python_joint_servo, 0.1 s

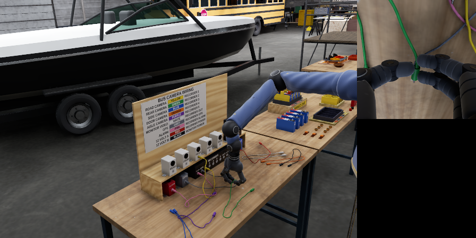R joints 83 50 -112 103 -71 -19 169, 683 -400 41, 3 -18 -98, 89 -44 10, 3, tips 0 -15 158, 15 10 159, -15 13 161. Torso joints 907. Base. Camera 553 1134 1012, 26 -90 -35, -97 -26 -5
arm.servo_j([1.441, 0.877, -1.957, 1.794, -1.241, -0.323, 2.956])
arm.gripper.move(0.003)
arm.move_thumb(0.000, -0.015, 0.158)
arm.move_index(0.015, 0.010, 0.159)
arm.move_middle(-0.015, 0.013, 0.161)
torso.move(0.907)
base.move(0.000, 0.000, 0.000)

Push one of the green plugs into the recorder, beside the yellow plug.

arm.servo_j([1.450, 0.880, -1.951, 1.802, -1.258, -0.314, 2.961])
arm.gripper.move(0.000)
arm.move_thumb(0.000, -0.005, 0.153)
arm.move_index(0.015, 0.003, 0.156)
arm.move_middle(-0.015, 0.004, 0.157)
